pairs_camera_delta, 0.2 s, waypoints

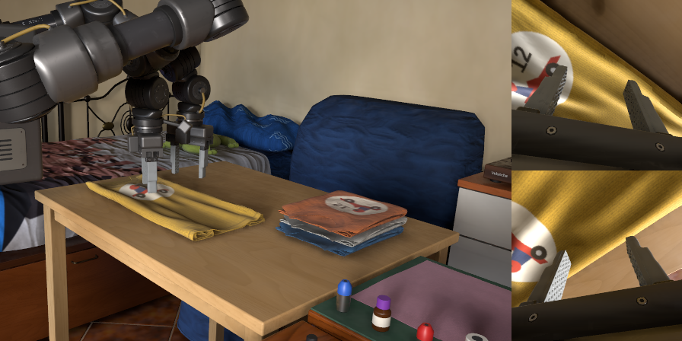R -245 29 1235, -3 97 26, 34 25 -91, 66. L -171 1 1366, -6 97 24, 92 15 -36, 67. Base. Camera 1193, 5 -97 -24

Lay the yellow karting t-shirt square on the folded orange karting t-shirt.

R: position x=-12 y=+8 z=+8 rotation rx=+0.9 ry=-7.7 rz=-2.0 grip=+3 | L: position x=+5 y=+12 z=-4 rotation rx=-0.6 ry=+7.9 rz=+1.5 | base forward=+0 left=+0 turn_left=+0.0
